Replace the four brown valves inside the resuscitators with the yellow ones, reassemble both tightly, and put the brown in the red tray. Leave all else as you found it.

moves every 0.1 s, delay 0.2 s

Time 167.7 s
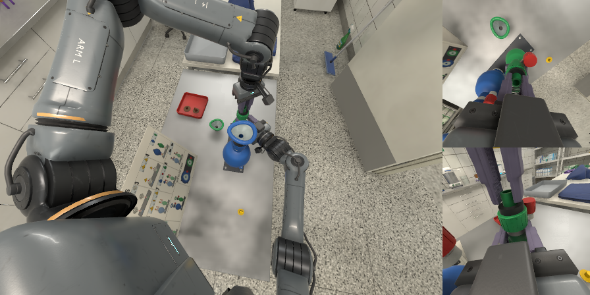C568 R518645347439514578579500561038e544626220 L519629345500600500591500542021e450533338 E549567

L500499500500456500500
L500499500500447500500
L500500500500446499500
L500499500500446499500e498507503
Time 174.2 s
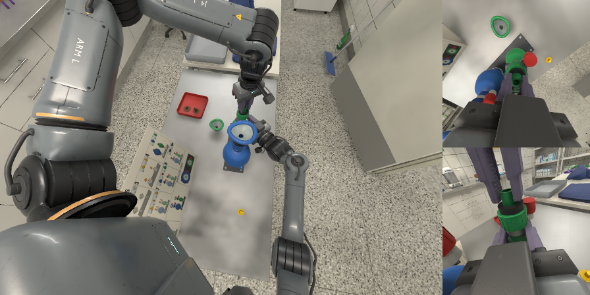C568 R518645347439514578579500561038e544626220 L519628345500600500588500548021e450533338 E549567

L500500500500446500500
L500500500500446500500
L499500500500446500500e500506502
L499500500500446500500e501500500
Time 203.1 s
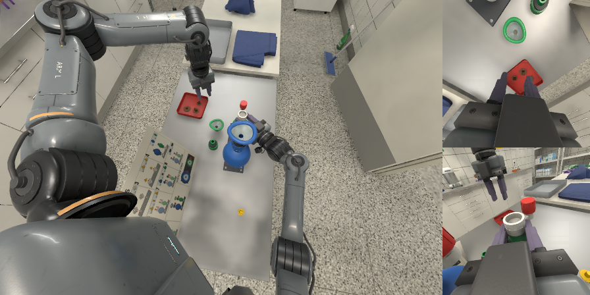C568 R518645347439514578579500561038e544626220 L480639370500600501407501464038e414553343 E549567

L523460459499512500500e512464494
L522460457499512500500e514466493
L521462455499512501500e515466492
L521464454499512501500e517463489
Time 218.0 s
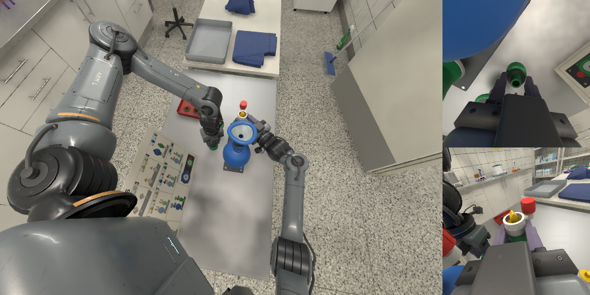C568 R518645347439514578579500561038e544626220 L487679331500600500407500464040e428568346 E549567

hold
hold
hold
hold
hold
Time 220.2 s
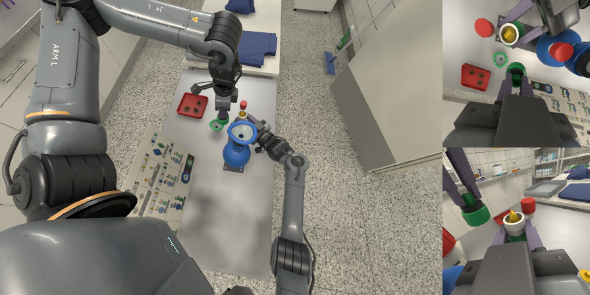C568 R518645347439514578579500561038e544626220 L500626339500600500501500400021e430538342 E549567

L532478508500473500500e529482490
L526492506501480499500e525489492
L518505505501486499500e518497496
L510516503500491500500e511506501
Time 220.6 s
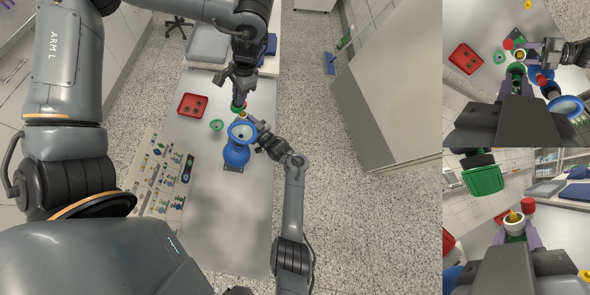C568 R518645347439514578579500561038e544626220 L514613343500600499549500413021e442528337 E549567

L504520501500494500500e506510504
L501517500500496500500e502508504
L500510500
hold
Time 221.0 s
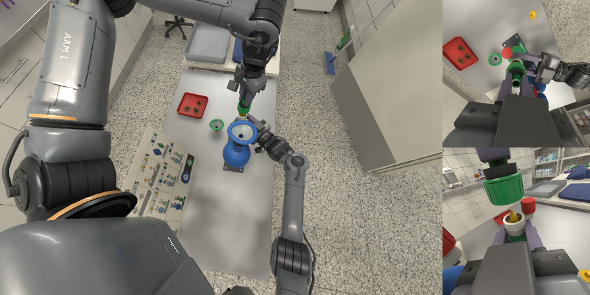C568 R518645347439514578579500561038e544626220 L519618345500600500562500422021e448529337 E549567

hold
L500500500
hold
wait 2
L500503500
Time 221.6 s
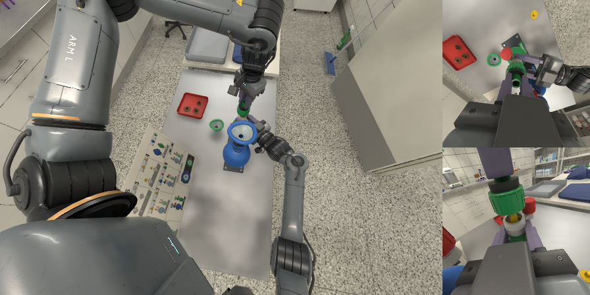C568 R518645347439514578579500561038e544626220 L519621345500600500563500423021e449530337 E549567

L501507500
L500510500
L500510500
L500508500
L500506500
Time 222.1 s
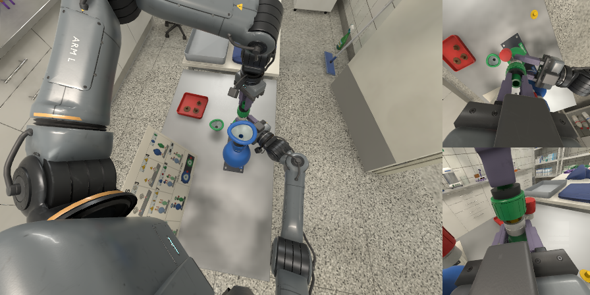C568 R518645347439514578579500561038e544626220 L519624345500600500563500422021e449532338 E549567

L500506501
L500505500
L500505500
L499506499
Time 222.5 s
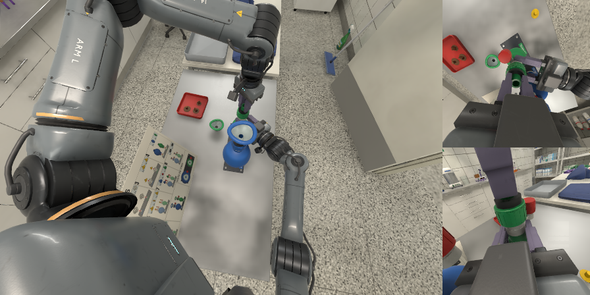C568 R518645347439514578579501561038e544626220 L520627345500600500563500422021e450533338 E549567

hold
L500503499
L500501500
hold
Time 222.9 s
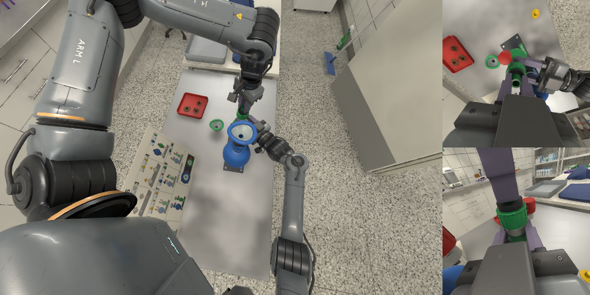C568 R518645346439514578579500561038e544626220 L519628345500600500563500422021e450534339 E549567

L500501500500504500500
L500501500500523500500e501494497
L500501499500543500500e500496498
L499501499500552500500
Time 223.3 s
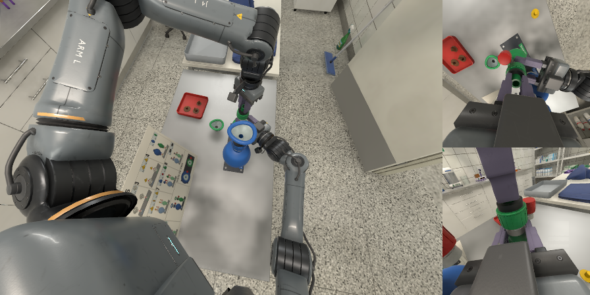C568 R518645347439514578579500561038e544626220 L520628345500600500558500418021e450533338 E549567

L500501500500554500500e500500500
L500501500500554500500e500504502
L500501500500554500500
L499501500500555500500e500500500
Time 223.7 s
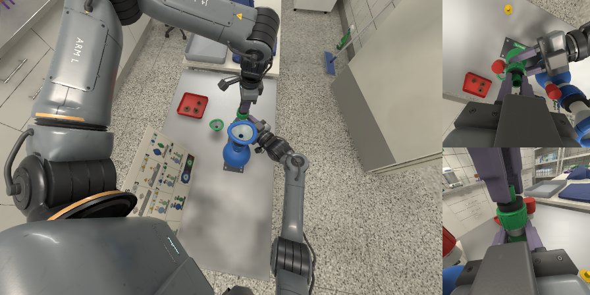C568 R518645347439514578579500561038e544626220 L520628345500600500494500400021e450532338 E549567

L499501500500554500500
L500501500500554500500e501501500
L500501500500554500500e501503501
L500501500500554500500
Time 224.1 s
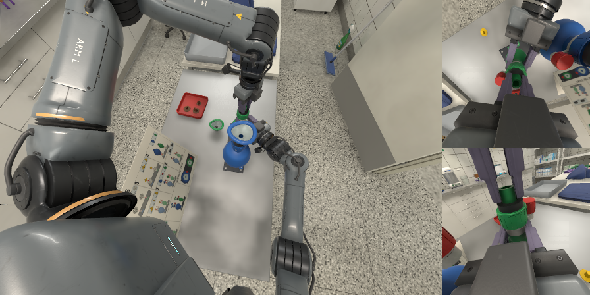C568 R518645347439514578579500561038e544626220 L519628345500600500423500436021e450533338 E549567

L500501500500554500500e501500500
L500501500501554500500
L500500500501554500500e500500500
L500500500500554500500e500504501
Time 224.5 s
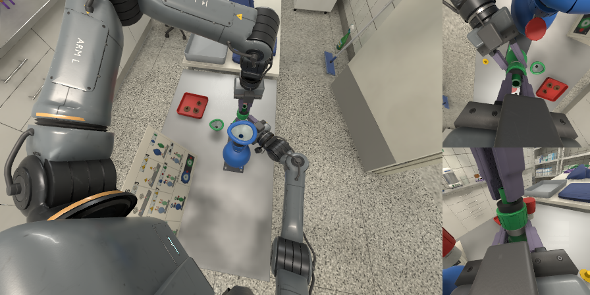C568 R518645347439514578579501561038e544626220 L520628345500600499401500513021e450533338 E549567

L500500501500554500500
L500500501500553500500e500499500
L500500500501554500500
L500500500501554500500e501498499
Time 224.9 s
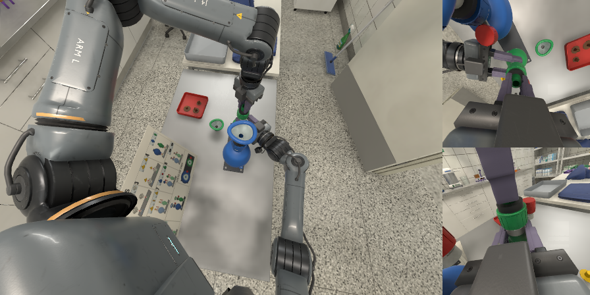C568 R518645347439514578579500561038e544626220 L519628345500600500442500582021e450533338 E549567

L500500500501554500500e500504501
L501500500500554500500
L501500501500554500500e501500500
L501500500500554500500
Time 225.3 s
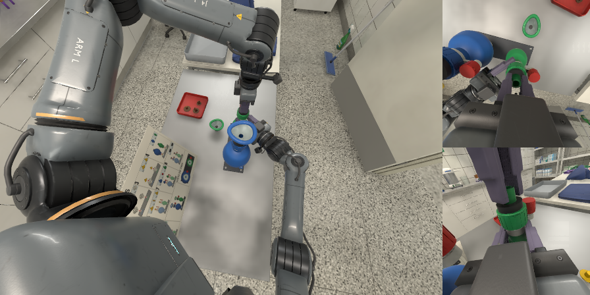C568 R518645346439514578579500561038e544626220 L519628345500600500520500598021e450533338 E549567

L500500500500550500510
L500500500500531500500
L500500500500511500500
hold
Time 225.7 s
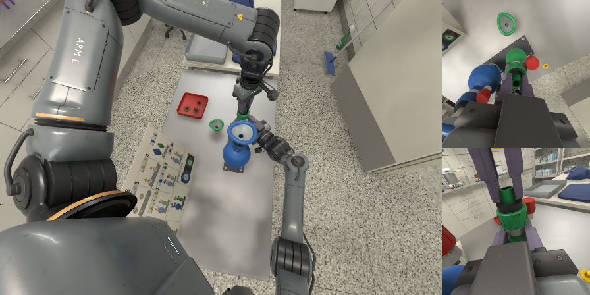C568 R518645347439514578579500561038e544626220 L519628345500600500587500549021e450531337 E549567

hold
hold
L500500500500496500500
L500500500500477500500
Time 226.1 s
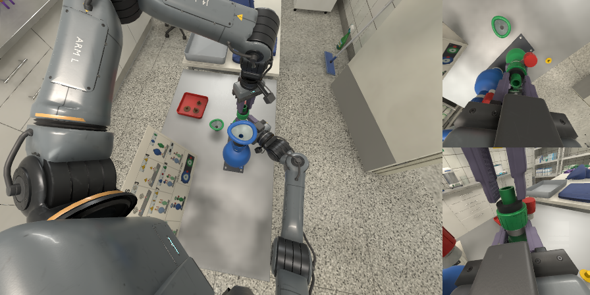C568 R518645347439514578579500561038e544626220 L519628345500600500589500545031e451531337 E549567

L500500500500457500500
L500500500501448500500
L500500500501446500500
L500500500500446500500
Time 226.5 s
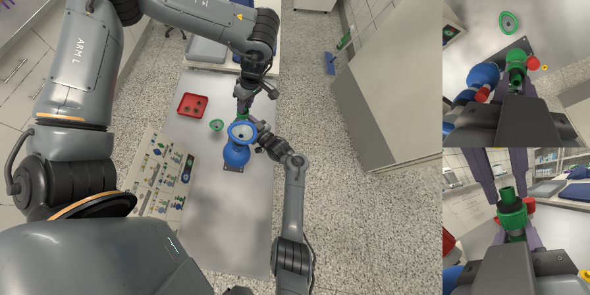C568 R518645347439514578579500561038e544626220 L519628345500600500569500572031e450533338 E549567

L500500501500446500500
L500500501500446500500
L500500500500446500500e499500500
L500500500500446500500e500494498
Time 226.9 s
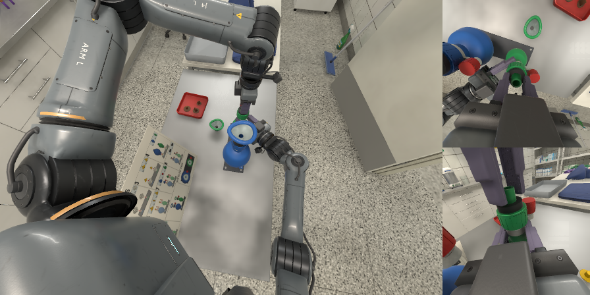C568 R518645347439514578579500561038e544626220 L520628345500600500484500599031e449539341 E549567

L500500500501447500500
L500500500500447500500e500499500
L500500500500446500500
L500500500500446500500e499502501
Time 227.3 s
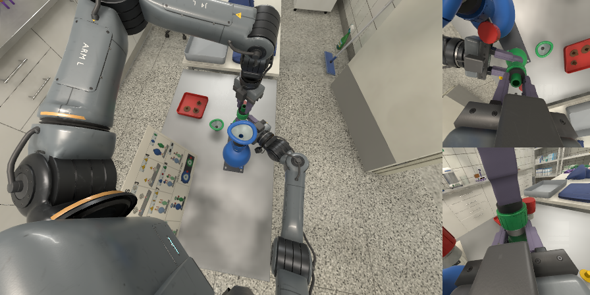C568 R518645347439514578579500561038e544626220 L519628345500600500417500556031e449538340 E549567

L500500500500446500500e500498499
L500500500500446500500e500498499
L500500499500446500500
L500500500500446500500e500499500
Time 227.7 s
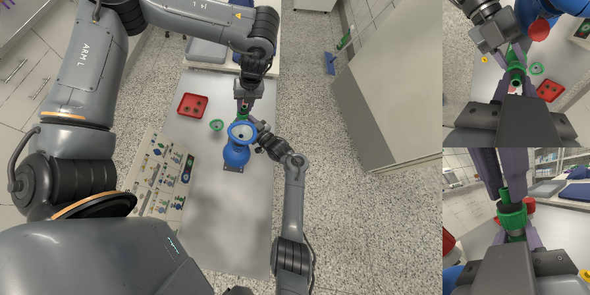C568 R518645347439514578579500561038e544626220 L519628345500600500401500487031e449538340 E549567

L500500500500446500500
L500500500500446500500e500503501
L499500500500446500500e500498499
L500500500500446500500e501498499
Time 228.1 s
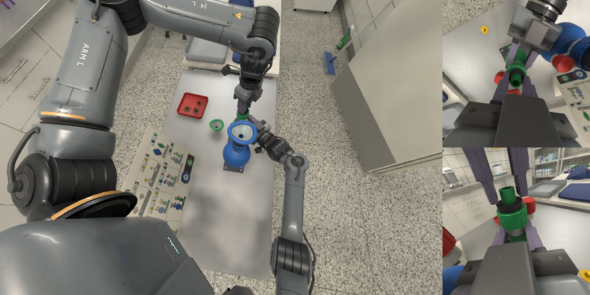C568 R518645347439514578579500561038e544626220 L520628345500600500451500413031e449539341 E549567

L500500500500446500500
L500500500500446500500e501498499
L500500500500450500500
L501499500500470500500
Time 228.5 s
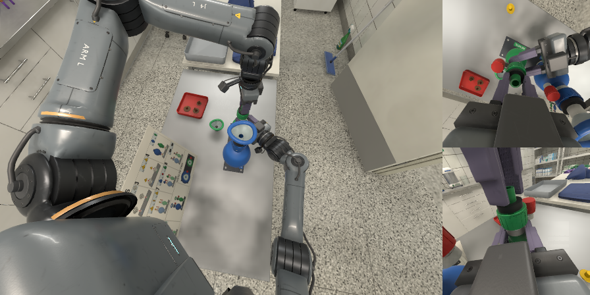C568 R518645347439514578579500561038e544626220 L519628345500600500520500402031e448540341 E549567

L500500501500489500500
hold
L500500500500500500470
hold
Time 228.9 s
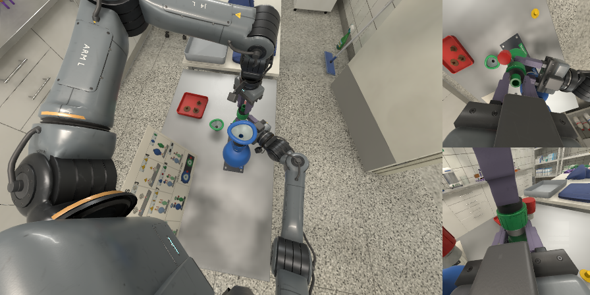C568 R518645347439514578579500561038e544626220 L519628345500600500563500423031e449539341 E549567

hold
hold
hold
hold
hold
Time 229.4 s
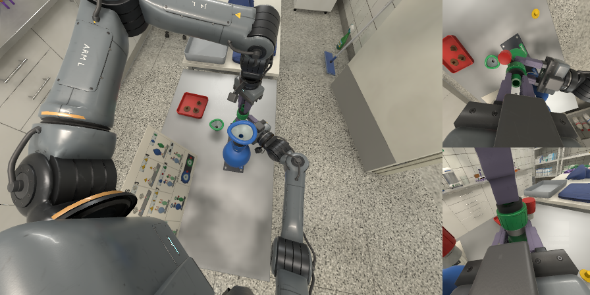C568 R518645347439514578579500561038e544626220 L519628345500600500563500423021e449539341 E549567

hold
L500500500500523500500e501494498
L500500500500546500500
L500500500500554500500e502490496
L500500500500554500500
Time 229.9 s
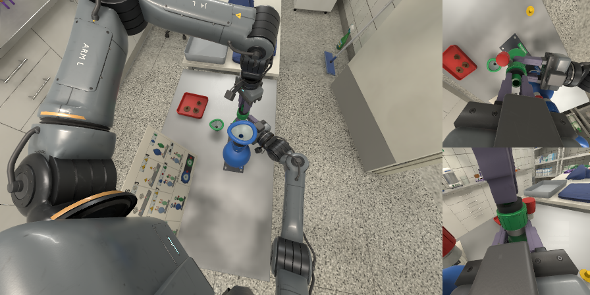C568 R518645347439514578579500561038e544626220 L519628345500600500534500406021e449538340 E549567

L500500500500554500500
L500500500500553500500e503489495
L500500500500554500500e503494497
L500500500500554500500
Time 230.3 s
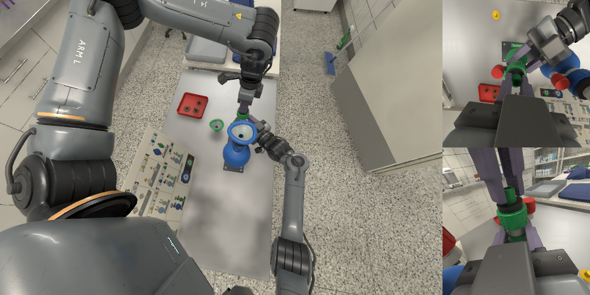C568 R518645347439514578579500561038e544626220 L519628345500600500455500411021e450533338 E549567

L500500500500554500500
L500500500500554500500e501502501
L500500500500554500500
L500500500500554500500e501501500
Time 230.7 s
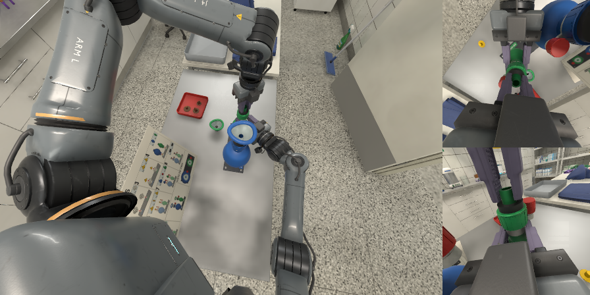C568 R518645347439514578579500561038e544626220 L519628345500600500407500463021e450532338 E549567

L500500500501554500500e501501500
L500500500501554500500
L500500500500554500500e500501500
L500500500500553500500
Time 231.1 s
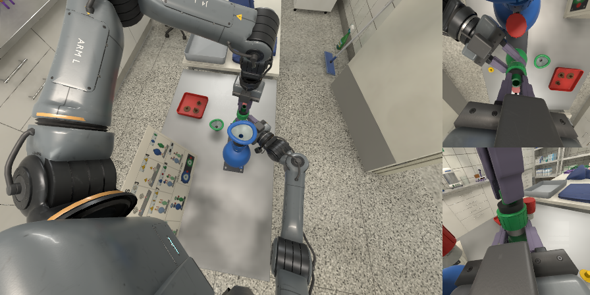C568 R518645347439514578579500561038e544626220 L519628345500600500410500543021e450533338 E549567

L500500500500554500500e500500500
L500500500501554500500e500501501
L500500500500554500500
L500500501500554500500e500501500
